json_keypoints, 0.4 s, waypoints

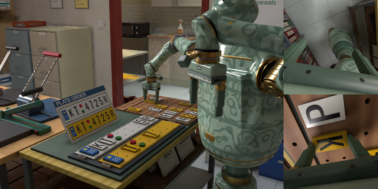R 57 -771 34, 2 0 -100, -57 82 -1, 75. L 364 266 357, 0 0 -100, 0 -100 0, 110. Base. Camera 840 952 629, -37 -89 -28, -92 39 -1
{"right": {"points": [54.5, -771.5, 154.2, 83.4, -810.1, 34.5, 29.7, -731.8, 34.0]}, "left": {"points": [364.6, 265.8, 476.9, 364.3, 200.8, 356.9, 364.3, 330.8, 356.9]}, "base": [0.0, 0.0, 0.000]}

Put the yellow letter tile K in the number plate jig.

{"right": {"points": [58.3, -765.8, 175.9, 85.2, -799.7, 56.2, 35.4, -731.0, 55.6]}, "left": {"points": [364.7, 266.1, 476.8, 364.4, 201.0, 356.9, 364.4, 331.0, 356.8]}, "base": [0.2, 0.1, 0.000]}
